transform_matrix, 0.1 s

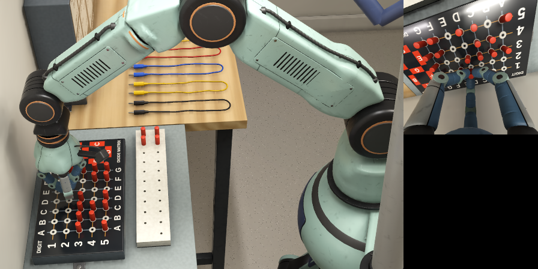R 546 172 72, -1 0 -100, 40 92 0, 5, tips 0 -10 145, 10 5 145, -9 5 145. Base. Camera 57 838 1036, 20 -67 -72, -96 -29 1
matrix: -0.918 0.396 -0.007 0.546 0.396 0.918 0.000 0.172 0.006 -0.003 -1.000 0.072; gripper: 0.005; thumb: 0.000 -0.010 0.145; index: 0.010 0.005 0.145; middle: -0.009 0.005 0.145
base: 0.000 0.000 0.000

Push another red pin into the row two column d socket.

matrix: -0.918 0.396 -0.007 0.546 0.396 0.918 0.000 0.172 0.006 -0.003 -1.000 0.070; gripper: 0.009; thumb: 0.000 0.007 0.135; index: -0.012 -0.008 0.129; middle: 0.013 -0.007 0.129
